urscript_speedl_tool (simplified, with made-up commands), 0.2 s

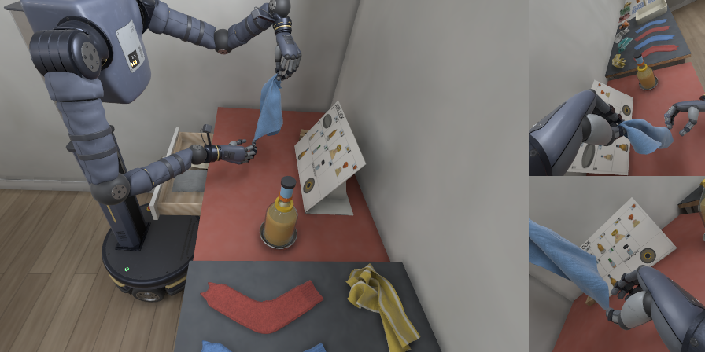R -9 663 885, 45 21 87, 89 0 -46, 25, tips 15 27 125, 21 67 125, 4 67 125, -13 68 121, -27 70 109. L 89 404 945, -10 99 -6, -50 0 86, 0, tips 15 -38 125, 21 -50 126, 4 -49 126, -12 -47 121, -27 -49 109. Base. Camera 1572, 6 69 72, 100 -8 0

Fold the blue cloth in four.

right: speedl(in_tool([-0.020, 0.004, 0.036, 0.00, 0.00, 0.00]), a=5)
right: rq_move(190)
right: set_thumb([0.000, 0.000, 0.000])
right: set_index([0.000, 0.000, 0.000])
right: set_middle([0.000, 0.000, 0.000])
right: set_ring([0.000, 0.000, 0.000])
right: set_little([0.000, 0.000, 0.000])
left: speedl(in_tool([0.000, 0.000, 0.000, 0.00, 0.00, 0.00]), a=5)
left: rq_move(255)
left: set_thumb([0.000, 0.000, 0.000])
left: set_index([0.000, 0.000, 0.000])
left: set_middle([0.000, 0.000, 0.000])
left: set_ring([0.000, 0.000, 0.000])
left: set_little([0.000, 0.000, 0.000])
set_base([0.000, 0.000, 0.00])
